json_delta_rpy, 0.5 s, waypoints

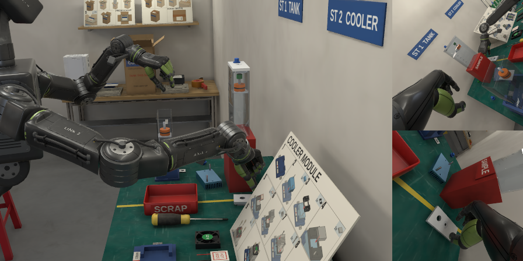R 662 -269 835, 39 -15 -91, 35 94 0, 19, tips 15 23 124, 15 71 126, 7 43 74, -10 40 66, -21 39 60. L 519 155 1053, 42 -15 -89, -55 74 -39, 16, tips 15 -25 124, 15 -68 125, 6 -44 75, -10 -40 66, -22 -39 59. Base. Camera 176 -1364 1389, 27 91 -31, 96 -29 -3

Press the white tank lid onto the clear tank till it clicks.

{"right": {"position": {"x": 0.4, "y": 0.7, "z": -3.5}, "rotation": {"roll": 0.0, "pitch": 0.0, "yaw": 0.5}, "thumb": {"thumb_x": -0.1, "thumb_y": 0.1, "thumb_z": 0.0}, "index": {"index_x": 0.0, "index_y": -0.2, "index_z": 0.0}, "middle": {"middle_x": -0.1, "middle_y": 0.5, "middle_z": -0.7}, "ring": {"ring_x": 0.0, "ring_y": 0.1, "ring_z": -0.3}, "little": {"little_x": 0.6, "little_y": 0.1, "little_z": -0.7}}, "left": {"position": {"x": -0.4, "y": -0.2, "z": 0.1}, "rotation": {"roll": -0.1, "pitch": 0.0, "yaw": 0.0}, "thumb": {"thumb_x": -0.2, "thumb_y": 0.3, "thumb_z": -0.4}, "index": {"index_x": -0.2, "index_y": -0.4, "index_z": 0.0}, "middle": {"middle_x": -0.1, "middle_y": 0.1, "middle_z": 0.0}, "ring": {"ring_x": 0.0, "ring_y": 0.0, "ring_z": 0.2}, "little": {"little_x": 0.7, "little_y": -0.1, "little_z": 0.0}}, "base": {"forward": 0.1, "left": 0.6, "turn_left": 0.0}}
